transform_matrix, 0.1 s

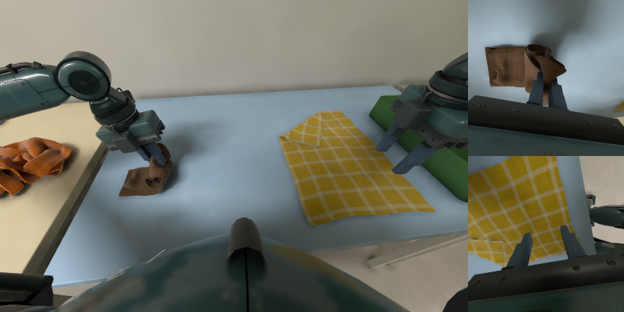R 356 -299 928, -1 1 -100, -100 -1 1, 50. L 377 206 863, 2 -21 -98, 12 -97 21, 10. Base. Head 3 47. Camera 109 4 1178, 68 4 -73, 5 -100 0
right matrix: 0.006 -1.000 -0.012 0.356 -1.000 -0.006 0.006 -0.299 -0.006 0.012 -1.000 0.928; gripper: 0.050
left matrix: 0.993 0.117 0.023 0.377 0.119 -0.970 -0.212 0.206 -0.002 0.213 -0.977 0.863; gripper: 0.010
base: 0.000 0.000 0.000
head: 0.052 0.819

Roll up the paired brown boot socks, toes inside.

right matrix: 0.006 -1.000 -0.012 0.356 -1.000 -0.006 0.005 -0.298 -0.005 0.012 -1.000 0.928
left matrix: 0.985 0.158 0.064 0.366 0.171 -0.911 -0.375 0.231 -0.001 0.380 -0.925 0.862; gripper: 0.005
